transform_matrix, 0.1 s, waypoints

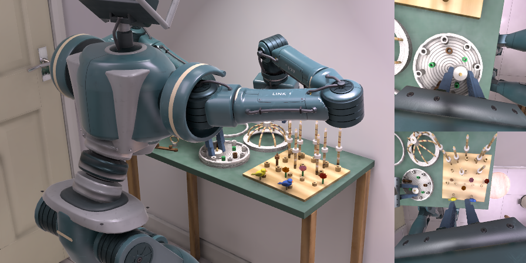R 351 -225 206, 22 6 -97, 26 -97 0, 23. L 360 10 32, -3 -25 -97, -99 13 0, 31. Base. Camera -906 -1119 864, 66 63 -41, 68 -73 -4
right matrix: 0.941 0.259 0.218 0.351 0.252 -0.966 0.059 -0.225 0.226 -0.001 -0.974 0.206; gripper: 0.023
left matrix: -0.128 -0.991 -0.030 0.360 -0.958 0.132 -0.254 0.010 0.256 -0.004 -0.967 0.032; gripper: 0.031
base: 0.000 0.000 0.000

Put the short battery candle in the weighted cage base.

left matrix: -0.114 -0.993 -0.025 0.360 -0.962 0.117 -0.248 0.010 0.249 -0.004 -0.968 0.030; gripper: 0.030
base: -0.001 0.000 0.000
